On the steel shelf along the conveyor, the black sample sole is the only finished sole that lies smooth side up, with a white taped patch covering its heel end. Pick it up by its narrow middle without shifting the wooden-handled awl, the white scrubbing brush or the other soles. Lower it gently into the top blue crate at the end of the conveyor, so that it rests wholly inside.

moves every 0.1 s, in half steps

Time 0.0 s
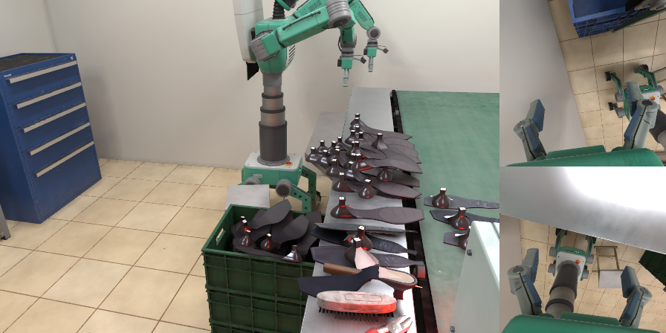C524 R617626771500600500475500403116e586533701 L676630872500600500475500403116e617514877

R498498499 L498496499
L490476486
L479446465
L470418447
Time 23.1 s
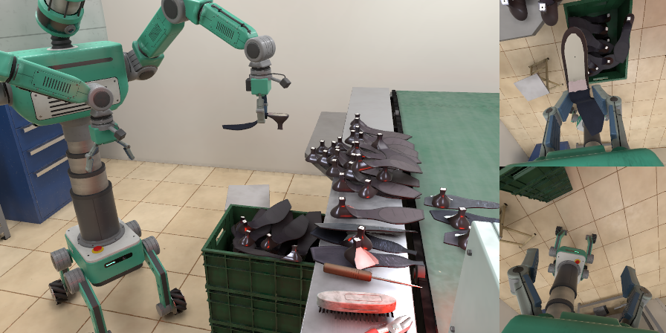C524 R383626539500600500423500436116e318533497 L503601566500600500480500402033e438515609

B442549507
B442550507
B441551507
B440551507
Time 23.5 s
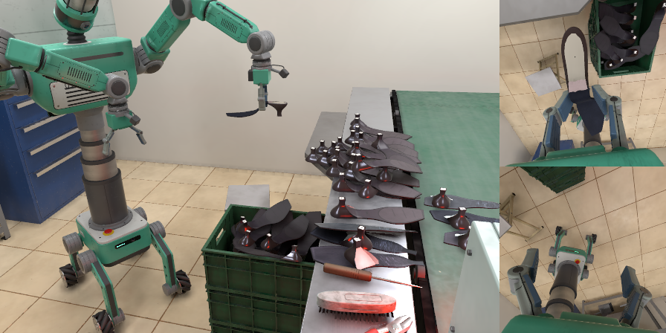C524 R385626568500600500424500435116e321533528 L504601597500600500482500402033e439515643

B439552507
B440551507
B441551507
B442550507
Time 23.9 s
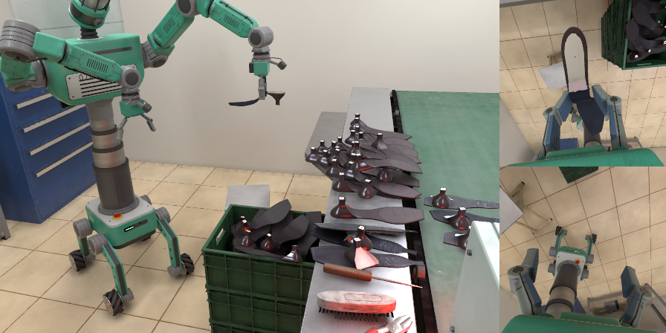C524 R387626601500600500426500433116e323533560 L505601633500600500484500401033e438515677

B443549507
B444547507
B446546507
B448544506
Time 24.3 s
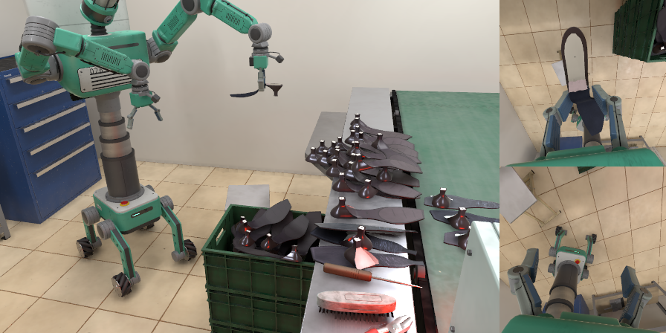C524 R387626633500600500427500432116e324533591 L505601666500600500486500401033e438515710

B451542506
B454540506
B457537505
B460534504
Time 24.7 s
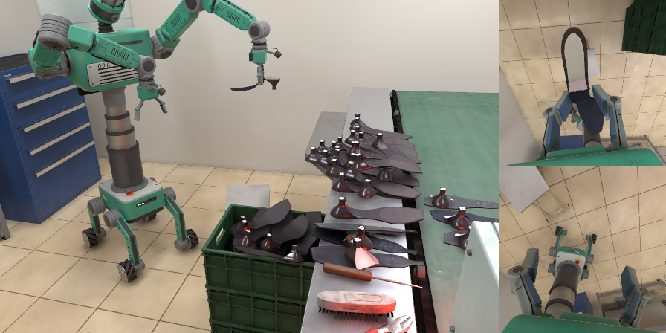C524 R388626662500600500428500431116e325533616 L505601697500600500487500401033e437515737

B464531504
B468528504
B472524504
B476521503
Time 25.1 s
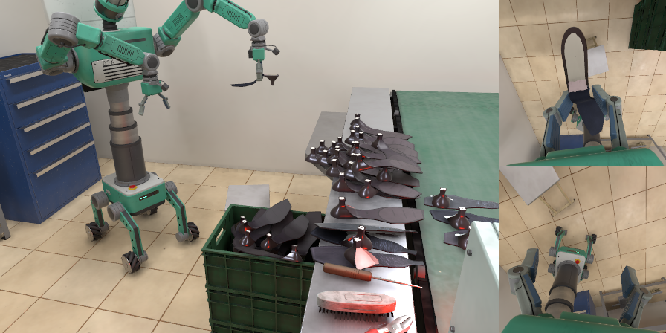C524 R388626679500600500429500430116e325533633 L504601716500600500488500401033e435515756

B480517502
B485513502
B489509502
B494506501
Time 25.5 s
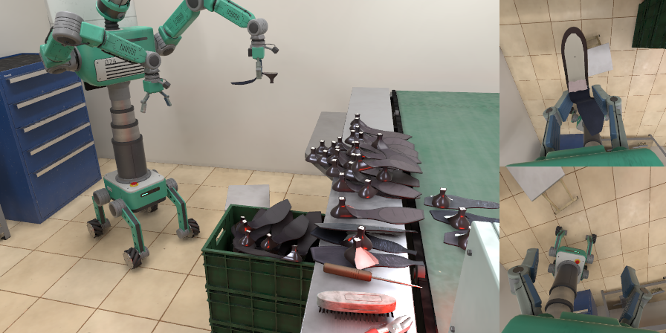C524 R387626687500600500429500429116e325533642 L504601725500600500489500401033e435515765

hold
B500505501
B501511502
B501520502
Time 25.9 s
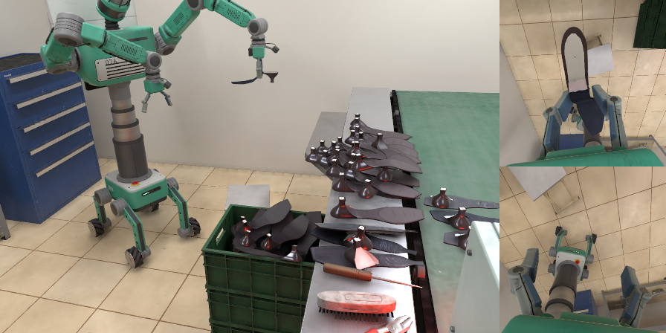C524 R389626689500600501429501429116e327533644 L505600726501600501489501401033e436515768

B501528503
B501535505
B502541506
B502547507
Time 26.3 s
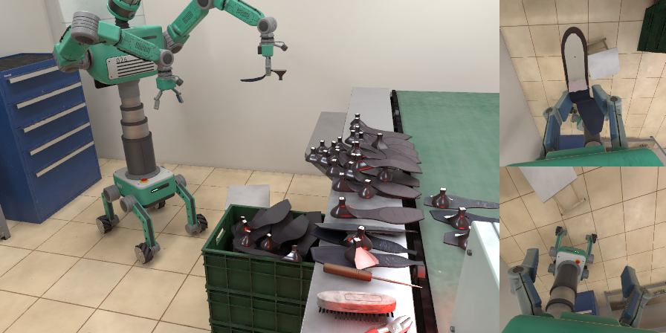C524 R401626700500600500431500428116e339533654 L517601740501600500491500400033e447516779

B502552507
B502557508
B502562509
B502567510
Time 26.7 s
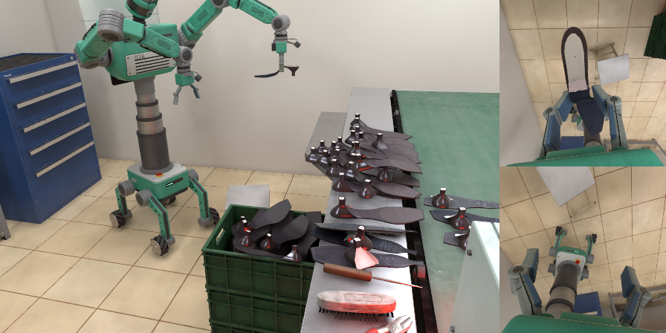C524 R420626719500600500432500427116e358533670 L535601761501600500493501400033e463516797

B502570510
B503573511
B503576511
B503577511
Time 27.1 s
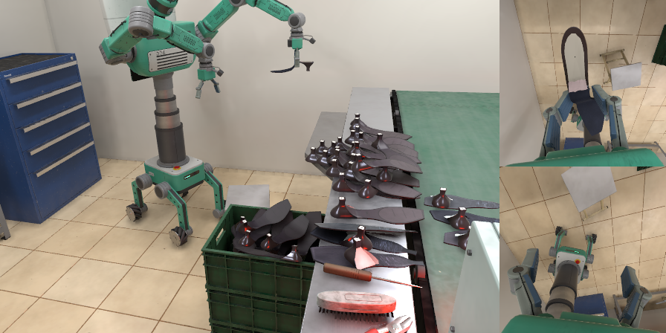C524 R441626739500600500434500425116e383533691 L554601785501600500496500400033e483516821

B502578511
B502577512
B502577511
B503575511
